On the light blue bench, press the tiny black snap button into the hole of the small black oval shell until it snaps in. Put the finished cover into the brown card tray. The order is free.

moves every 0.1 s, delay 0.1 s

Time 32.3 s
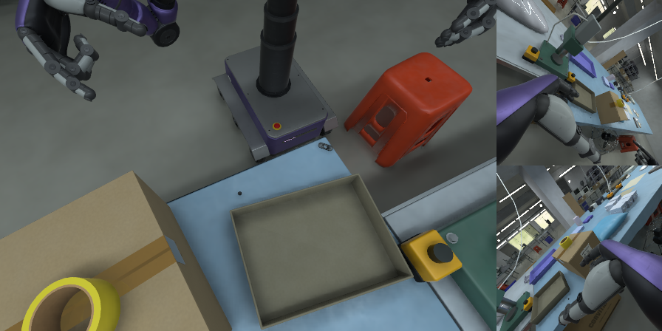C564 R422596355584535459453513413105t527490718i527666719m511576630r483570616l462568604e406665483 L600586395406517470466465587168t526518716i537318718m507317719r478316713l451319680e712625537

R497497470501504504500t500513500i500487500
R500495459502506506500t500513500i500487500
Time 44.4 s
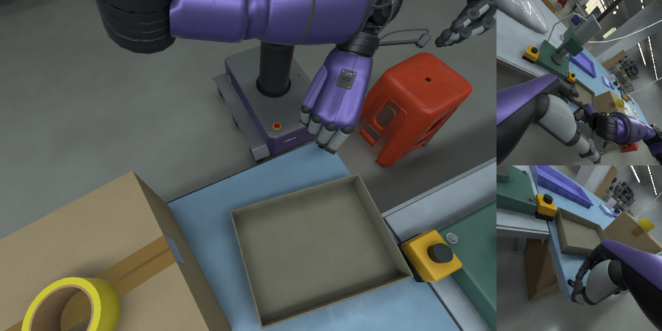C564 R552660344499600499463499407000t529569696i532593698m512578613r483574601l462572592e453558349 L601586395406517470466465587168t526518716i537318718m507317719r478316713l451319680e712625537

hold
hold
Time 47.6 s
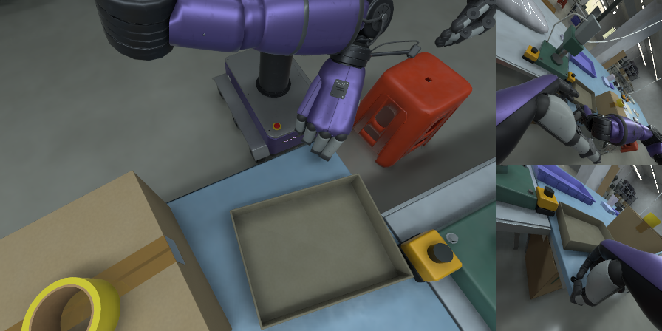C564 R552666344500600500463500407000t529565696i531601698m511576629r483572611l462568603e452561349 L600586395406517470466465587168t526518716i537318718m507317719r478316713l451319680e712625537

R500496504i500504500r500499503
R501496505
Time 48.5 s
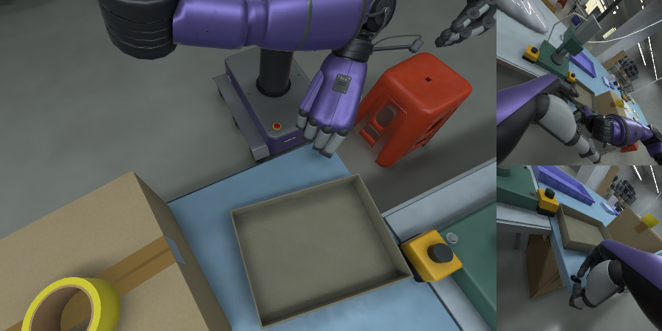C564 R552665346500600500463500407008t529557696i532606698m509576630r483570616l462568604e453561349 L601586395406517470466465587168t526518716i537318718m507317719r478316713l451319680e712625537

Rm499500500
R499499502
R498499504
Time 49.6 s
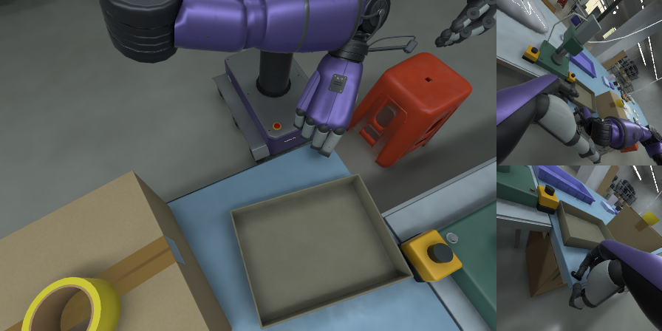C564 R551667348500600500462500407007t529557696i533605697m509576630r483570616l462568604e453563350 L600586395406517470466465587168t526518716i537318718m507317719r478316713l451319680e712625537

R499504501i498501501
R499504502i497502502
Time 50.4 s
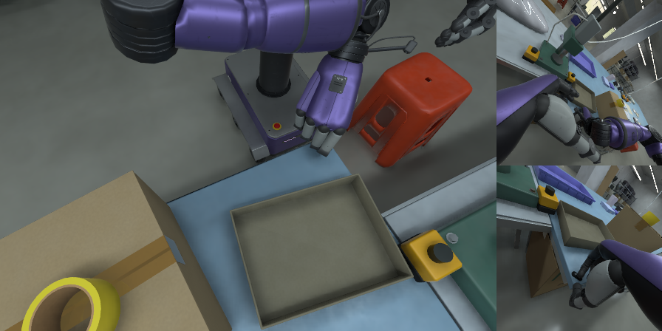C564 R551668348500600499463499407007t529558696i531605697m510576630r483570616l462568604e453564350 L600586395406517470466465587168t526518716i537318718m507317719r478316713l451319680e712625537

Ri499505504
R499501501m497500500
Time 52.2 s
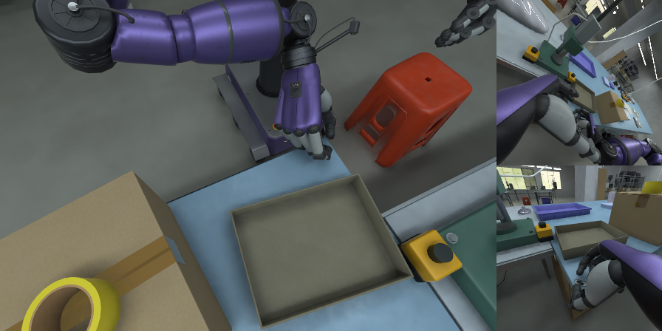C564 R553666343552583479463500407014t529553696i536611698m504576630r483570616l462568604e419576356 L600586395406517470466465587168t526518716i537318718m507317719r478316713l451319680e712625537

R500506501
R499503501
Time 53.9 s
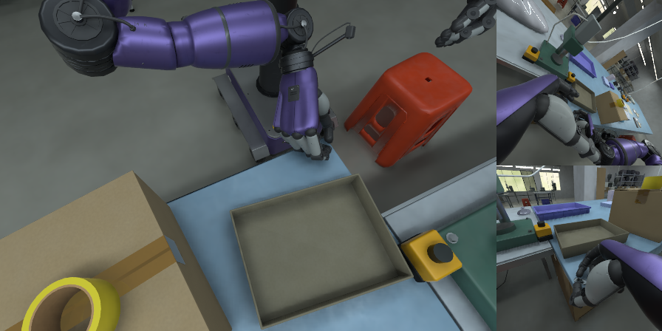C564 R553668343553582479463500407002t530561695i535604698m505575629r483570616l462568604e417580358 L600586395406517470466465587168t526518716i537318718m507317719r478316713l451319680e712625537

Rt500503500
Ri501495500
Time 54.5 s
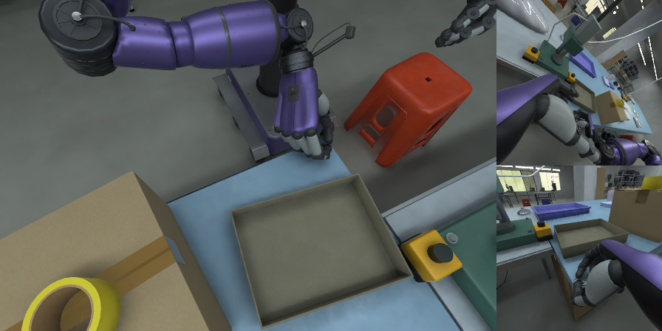C564 R553668343553582479463500407000t530563695i535600698m505576629r483570616l463568604e417580358 L600586395406517470466465587168t526518716i537318718m507317719r478316713l451319680e712625537

R500498501t500502500i498498499m502500494r500500495l501501496
R500496501m502500495r500501495l500501496
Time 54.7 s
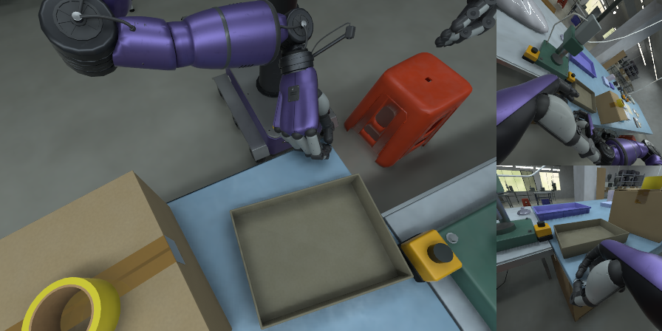C564 R553668343553582479463500407000t530562695i534600698m507576625r483570612l463569600e417580358 L600586395406517470466465587168t526518716i537318718m507317719r478316713l451319680e712625537

R500490501i499498499m502501496
R499483500500499500500t500502499r499502497
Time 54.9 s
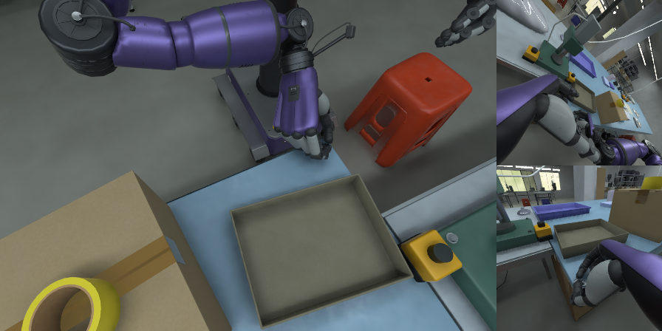C564 R553667343553582479463500407000t529562696i533600698m509576621r483571608l463570597e417580358 L600586395406517470466465587168t526518716i537318718m507317719r478316713l451319680e712625537

R499475498500498500500e496486498
R499470496500498500500i500497499m501501499r499501498l501500499e494480497
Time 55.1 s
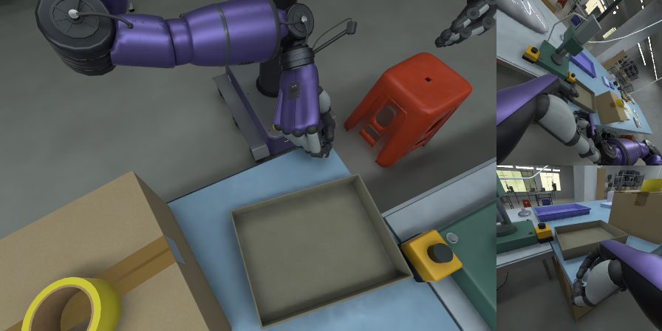C564 R553664343553582479463500407000t529562696i532600698m510576620r483571607l462570596e416579358 L600586395406517470466465587168t526518716i537318718m507317719r478316713l451319680e712625537

R499466494500497500500m500501499e491477498
R499465489500496500500m501500499e487478500
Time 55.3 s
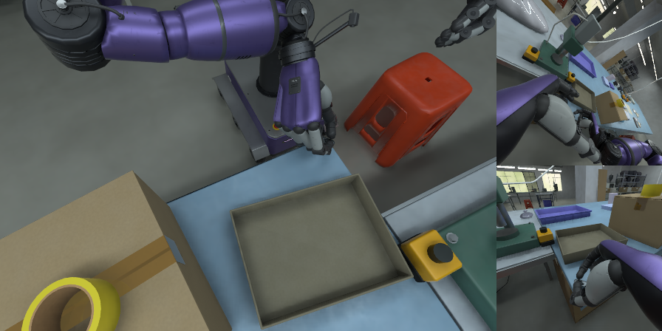C564 R553656342554582480465500406000t529562696i532600698m510577619r482572606l462570596e413572357 L600586395406516470466465587168t526518716i537318718m507317719r478316713l451319680e712625538

R497471480500495500500t499503499i499497498m501500499r500501499l501500499e482478502
R496480472500494500500m501500498r500501498l501501498
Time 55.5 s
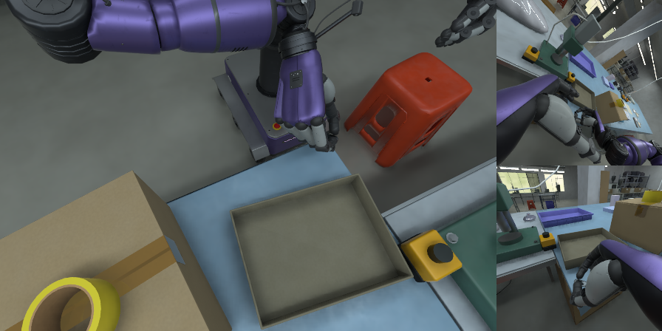C564 R553649339554582481468500405000t529562696i532600698m511577618r482572605l462570595e409567358 L600586395406517470466465587168t526518716i537318718m507317719r478316713l451319680e712625538

R495488462500494500500t500504499i500496498m500501496r500502496l500501497
R494493455500494499500i501495498m500501495r500501496l500501497e476489508
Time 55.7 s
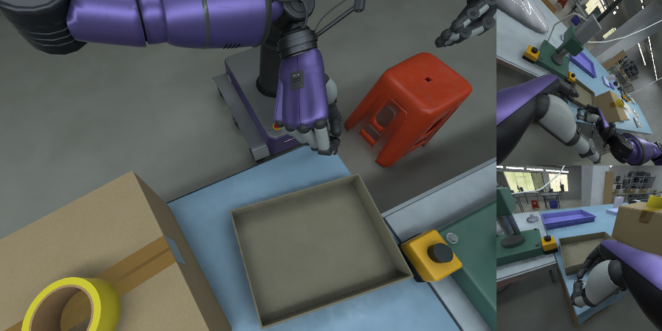C564 R552646332554583484472500404001t528562696i531600698m511577617r483572604l462571594e404564359 L601586395406517470466465587168t526518716i537318718m507317719r478316713l451319680e712626537

R493496452500493498500m500501495r500501496l500501497e479489508
R491498451499493499500t500505498r499502497l500501497e482493507
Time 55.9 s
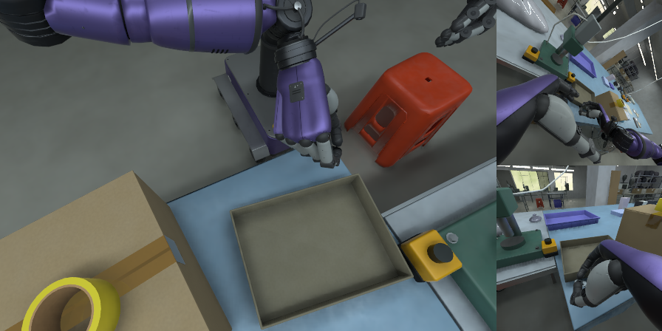C564 R551645324555583487475500403001t528562696i531600698m511578614r483573602l462572592e401562360 L600586395406517470466465587168t526518716i537318718m507317719r478316713l451319680e712625537

R491497450498494499500m500501498r499502497e488496505
R492497450498495498500e493497503
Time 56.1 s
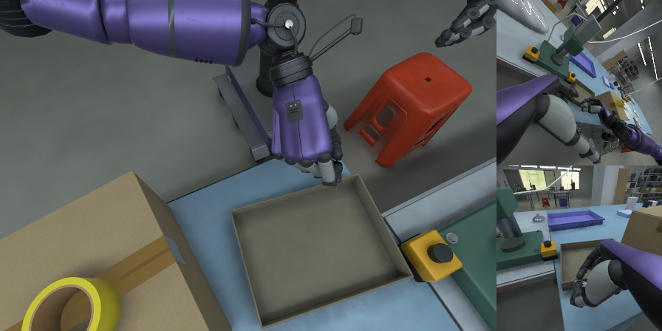C564 R550645314555583491482501402001t528562696i531600698m511578611r483574600l461572590e396559362 L601586395406517470466465587168t526518716i537318718m507317719r478316713l451319680e712626537

R492497450498495498500e500496500
R491499450498495499500
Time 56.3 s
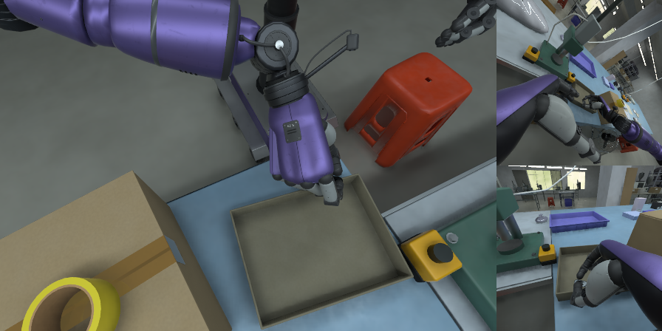C564 R548645301556582495489501401002t528562696i531600698m511579611r482575598l461573589e393556364 L600586395406517470466465587168t526518716i537318718m507317719r478316713l451319680e712625538

R491501452498496499500
R492502457498498499500
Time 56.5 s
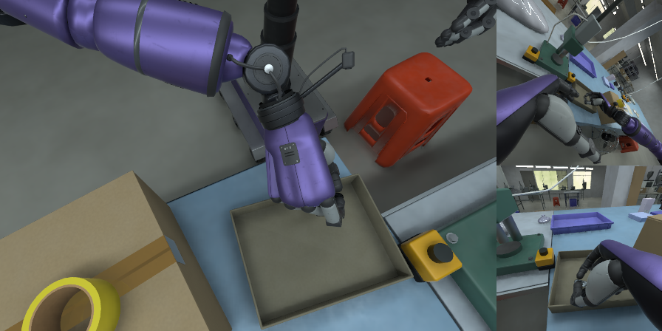C564 R547646290557582498494502400002t528562696i531600698m511579611r482575598l461573589e392555364 L601586395406517470466465587168t526518716i537318718m507317719r478316713l451319680e712625538

R493504465497499499500
R495505473e515504493
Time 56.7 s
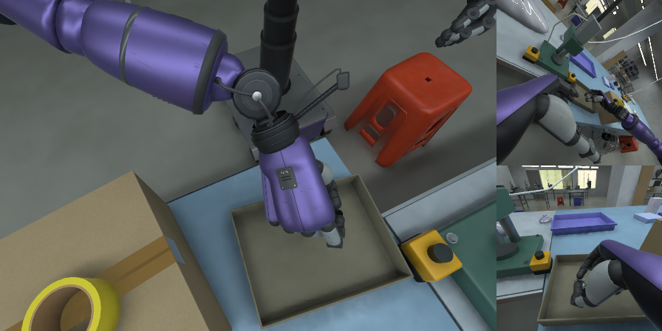C564 R545646282557582500498502400002t528562696i531600698m511579611r482575598l461573589e393555364 L600586395406517470466465587168t526518716i537318718m507317719r478316713l451319680e712625538

R496506483e515504493
R497505491e514508494
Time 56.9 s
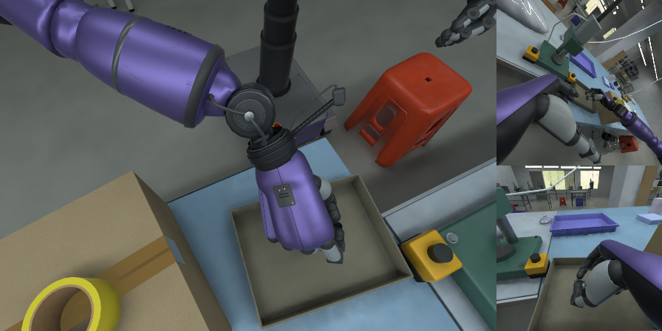C564 R544648276558582500499501400002t527562696i531600698m511579611r482575598l461573589e394554363 L600586395406517470466465587168t526518716i537318718m507317719r478316713l451319680e712625537

R498503497e512509495
Re512507495
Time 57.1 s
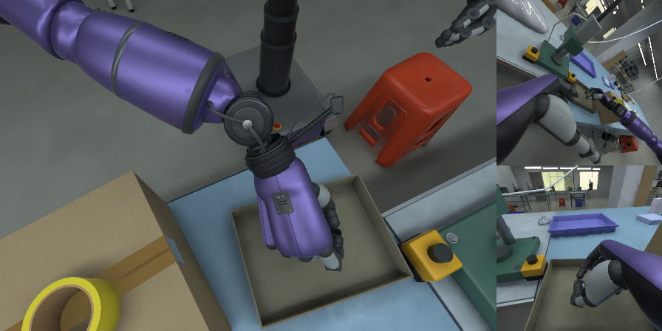C564 R544649275558582499498501400002t527562696i531600698m511579611r482575598l461573589e394555363 L600586395406517470466465587168t526518716i537318718m507317719r478316713l451319680e712625537

hold
R500500501500500500500t501503499i500497499m500499502r500500501l501500502
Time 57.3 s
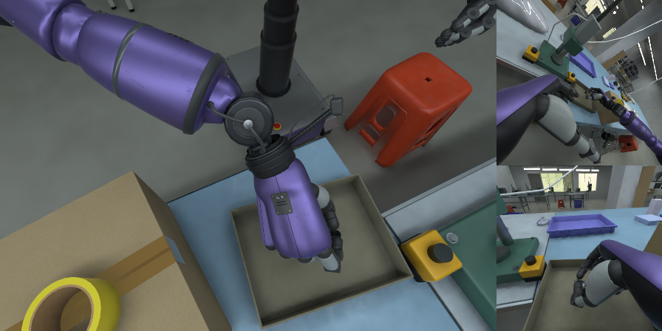C564 R544649274558582498497500400002t527562696i531600698m511579611r482575598l461573589e395555363 L600586395406517470466465587168t526518716i537318718m507317719r478316713l451319680e712625538

Rm500498504r500499504l502499503
Rm500498506r500498505l502498504
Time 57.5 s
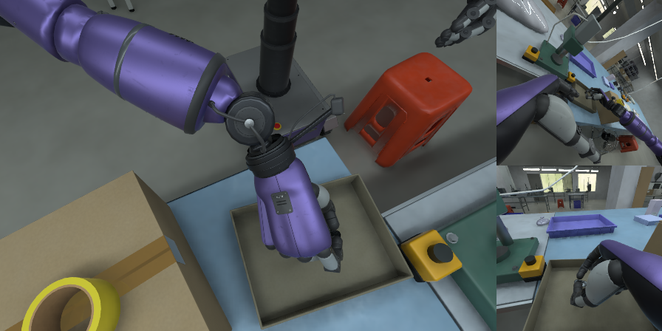C564 R544649274558582498497500400001t528562696i531600698m511578612r482575599l461573590e395555363 L600586395406517470466465587168t526518716i537318718m507317719r478316713l451319680e712625538

Rm500499505r500498504l502498504
R500503502
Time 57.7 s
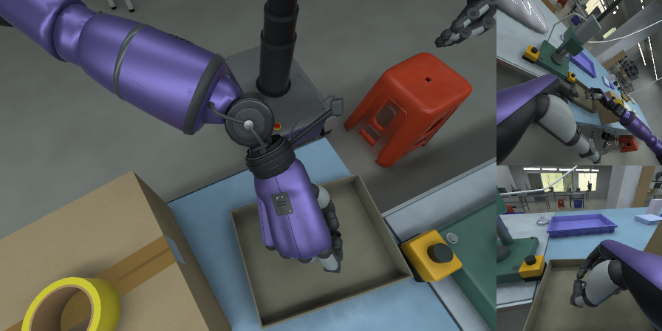C564 R544649274558582498497500400000t528562696i531600699m511577616r482573603l462571593e395555363 L600586395406517470466465587168t526518716i537318718m507317719r478316713l451319680e712625538

R500510502
R499520501m500500502r500500501l500500501
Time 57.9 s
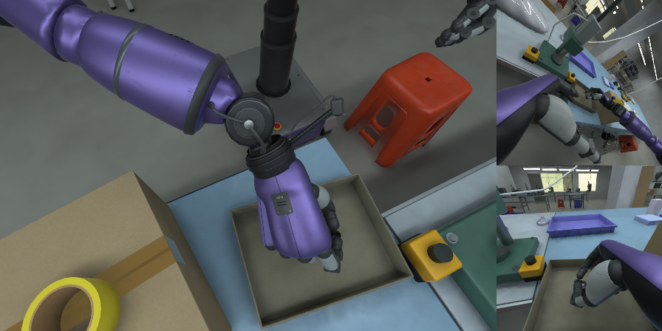C564 R544649274557582498497500400000t528562696i531600699m511577617r482572604l463570594e395555363 L600586395406517470466465587168t526518716i537318718m507317719r478316713l451319680e712625538

R499526501
R499529501
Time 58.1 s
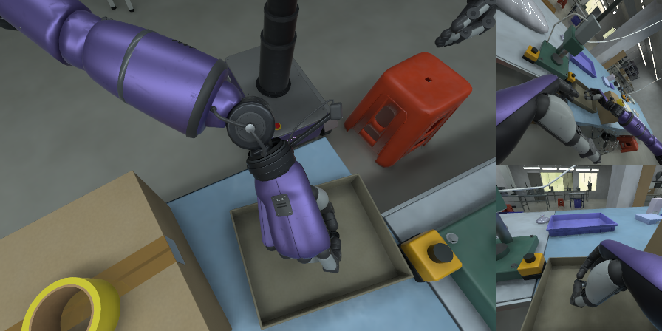C564 R544653274557582499497500400000t528562696i531600699m511576617r482572605l462570595e396558363 L601586395406517470466465587168t526518716i537318718m507317719r478316713l451319680e712625538

R499526501e515516495
R499519501t501504498i501496498m500501499r500500499l501501499
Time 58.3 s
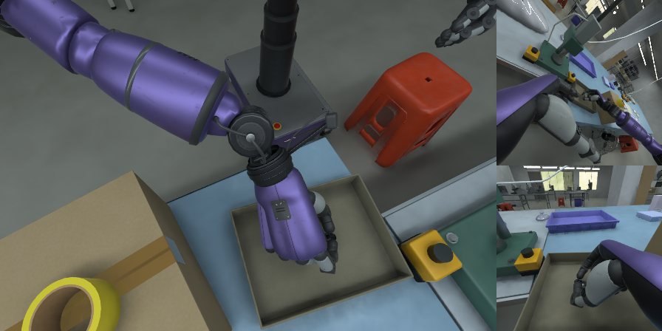C564 R544662274557582499498501400000t528562696i531600699m511576618r483572605l462570595e397562362 L600586395406517470466465587168t526518716i537318718m507317719r478316713l451319680e712625537

R499512502499501500500m500501498r500501498l501501498
R499506502i501495498m500501496r500501496l501501497
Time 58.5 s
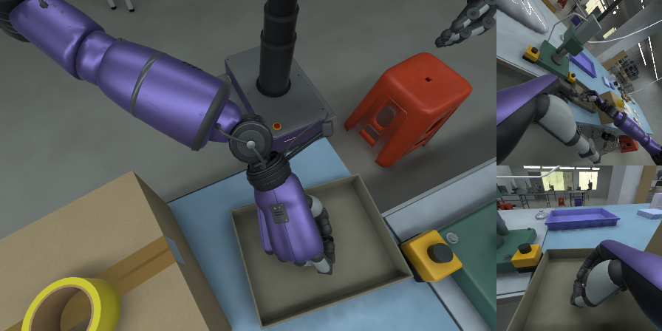C564 R544665274558582499497500400000t528562696i531600699m511577618r483573605l462571595e398564362 L601586395406517470466465587168t526518716i537318718m507317719r478316713l451319680e712625537

R499502501t500504499m500501496r500501496l501501497
Rt500503499i500497498m500500499r500500499l501500499
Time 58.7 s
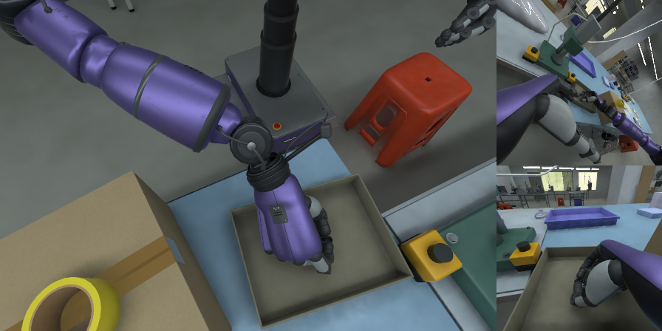C564 R544666274558582498497500400001t528562696i531600699m511577615r483573602l462571593e398565362 L600586395406517470466465587168t526518716i537318718m507317719r478316713l451319680e712625537

Rm500499502r500500502l501500502
Rm500499504r500499503l501499503
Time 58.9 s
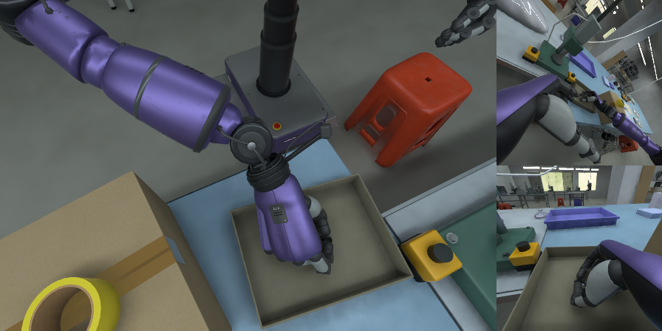C564 R544667274557582498497500400001t528562696i531600698m511578614r483573602l462571592e398565362 L600586395406517470466465587168t526518716i537318718m507317719r478316713l451319680e712625537

hold
Rt500502499i500498499
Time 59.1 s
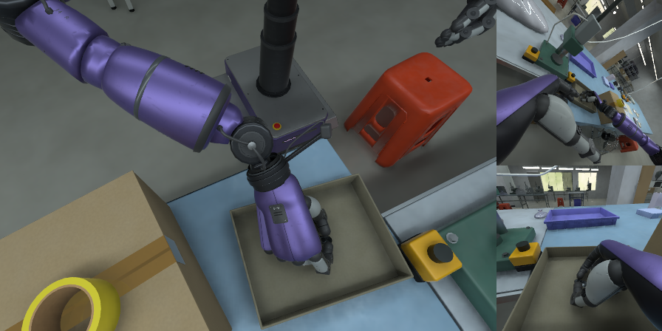C564 R544667274557582498497500400000t528562696i531600698m512577617r483573604l463571594e398565362 L600586395406517470466465587168t526518716i537318718m507317719r478316713l451319680e712625537

Rt500501500i500499500m500500499r500500499l500500499
Rt500499500i500501500m500500498r500501499l500501499
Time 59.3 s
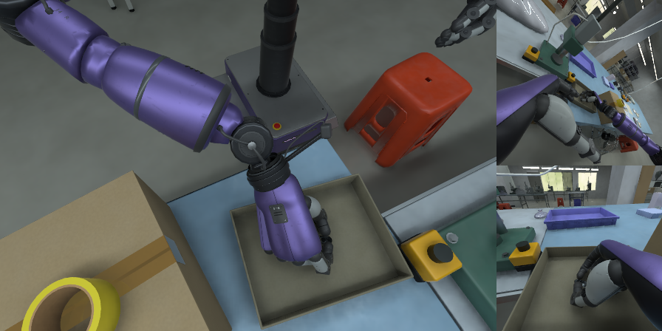C564 R544667274557582498497500400000t528562696i531600698m512577617r483573604l463571595e398565362 L600586395406517470466465587168t526518716i537318718m507317719r478316713l451319680e712625537

Rt500497500i500502500
Rt500496500i500504500
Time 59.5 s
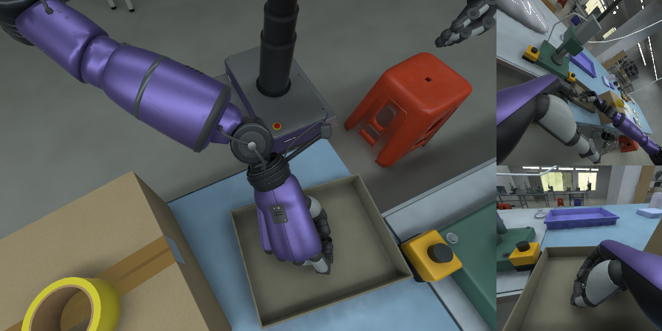C564 R544667274557582498497500400001t528562696i531601698m512577616r483573604l462571594e398565362 L600586395406517470466465587168t526518716i537318718m507317719r478316713l451319680e712625537

Rt500495500i499505500
Rt501495500i499505500m500500504r500498505l500499503
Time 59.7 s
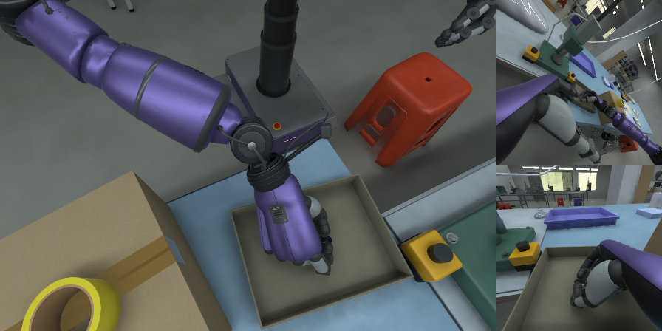C564 R544667274557582498497500400005t528559696i531603698m512577616r483573603l462571594e398565362 L600586395406517470466465587168t526518716i537318718m507317719r478316713l451319680e712625537

Rm499499510r500496506l500500505
Rt501500500m500500505r500497506l500501505
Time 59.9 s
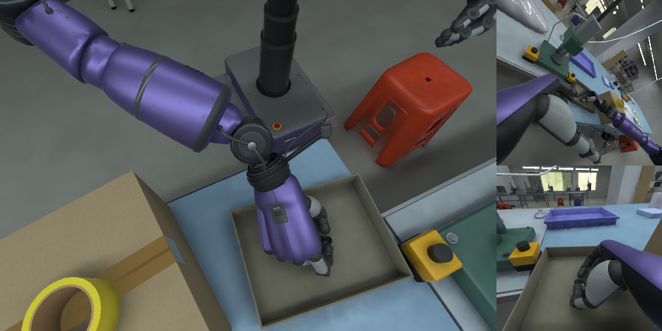C564 R544667274557582498497500400009t528557696i530606698m512576616r483573605l462571594e398565362 L600586395406517470466465587168t526518716i537318718m507317719r478316713l451319680e712625537

Rm500500504r500498505l500500503
Rt501498500i500503499m500500504l500500503
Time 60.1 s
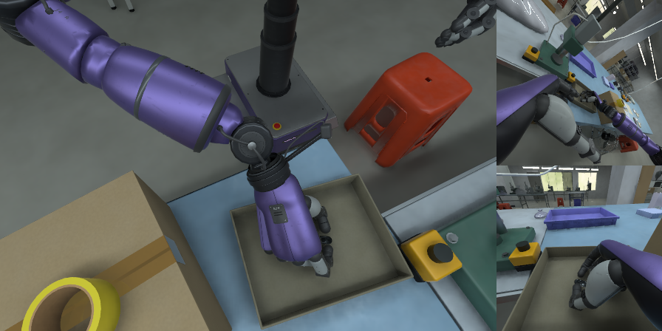C564 R544667274557582498497500400011t529555696i530608698m511576623r483570609l462571598e398565362 L600586395406517470466465587168t526518716i537318718m507317719r478316713l451319680e712625537

R500498501i500504499m499500504r500500503l500499502
R500494501t500497500m499500504r499501503l501499502
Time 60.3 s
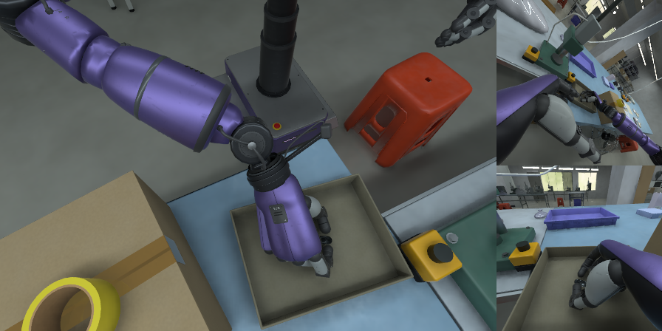C564 R544667274557582498497500400012t529555696i530610698m511575625r483569613l462571600e398565362 L600586395406517470466465587168t526518716i537318718m507317719r478316713l451319680e712625537

R500486501m500501504
R499478502l501499502
